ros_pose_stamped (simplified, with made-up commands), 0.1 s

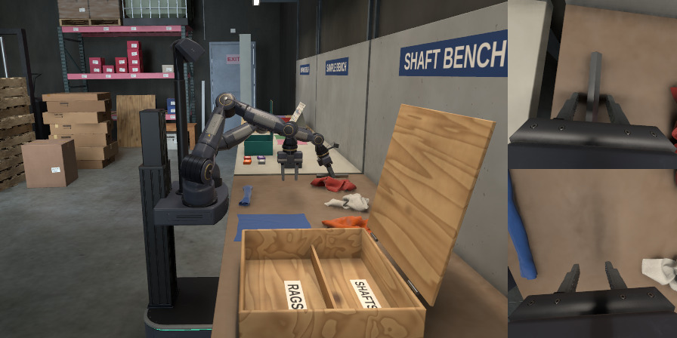R 468 -87 912, 0 0 -100, 100 0 0, 48. L 748 324 818, 41 0 -91, 2 -100 1, 52. Base. Camera 294 -1842 1374, 1 97 -23, 100 -1 -1
right_pose: {position: {x: 0.4678, y: -0.0870, z: 0.9120}, orientation: {x: 0.706, y: 0.708, z: 0.001, w: 0.002}}
right_gripper: {position: 0.0478}
left_pose: {position: {x: 0.7476, y: 0.3238, z: 0.8177}, orientation: {x: 0.978, y: 0.010, z: 0.209, w: 0.003}}
left_gripper: {position: 0.0516}
base: {forward: 0.0000, left: 0.0000, turn_left: 0.000}

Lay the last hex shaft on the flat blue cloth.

left_pose: {position: {x: 0.7476, y: 0.3237, z: 0.8177}, orientation: {x: 0.978, y: 0.010, z: 0.209, w: 0.002}}
left_gripper: {position: 0.0115}
base: {forward: 0.0001, left: 0.0000, turn_left: 0.000}
